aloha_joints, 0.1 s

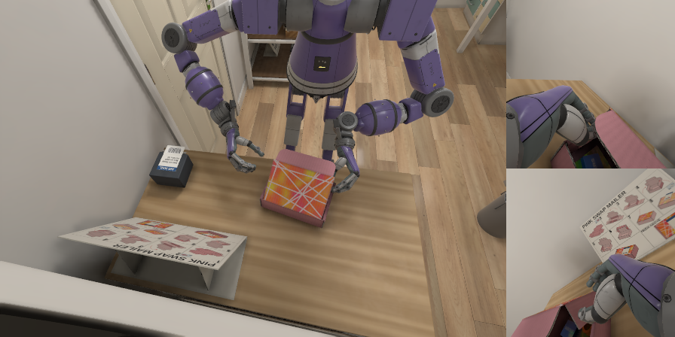R joints 33 77 -64 120 87 25 46, 393 -168 141, 26 92 -29, 96 -27 1, 41, tips 15 18 125, 21 74 126, 4 74 126, -13 75 122. L joints 28 38 -64 122 133 74 -20, 427 87 99, 76 -51 -40, -56 -83 0, 0, tips 17 -40 123, 21 -56 127, 4 -54 126, -12 -48 121. Torso joints 478. Base. Camera 830 -5 828, -50 -20 -84, -23 97 -10
[0.485, 0.670, -1.112, 2.130, 2.315, 1.290, -0.354, 0.00, 0.017, -0.040, 0.123, 0.021, -0.056, 0.127, 0.004, -0.054, 0.126, -0.012, -0.048, 0.121, 0.571, 1.341, -1.118, 2.086, 1.515, 0.439, 0.803, 0.42, 0.015, 0.018, 0.125, 0.021, 0.074, 0.126, 0.004, 0.074, 0.126, -0.013, 0.075, 0.122, 0.478, 0.000, 0.000, 0.000]

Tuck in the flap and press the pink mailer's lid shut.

[0.486, 0.671, -1.112, 2.128, 2.318, 1.287, -0.353, 0.00, 0.016, -0.051, 0.119, 0.020, -0.046, 0.123, 0.004, -0.051, 0.124, -0.012, -0.048, 0.121, 0.715, 1.374, -1.169, 2.043, 1.083, 0.321, 1.223, 0.43, 0.015, 0.018, 0.125, 0.021, 0.074, 0.126, 0.004, 0.074, 0.126, -0.013, 0.075, 0.122, 0.478, 0.000, 0.000, 0.000]
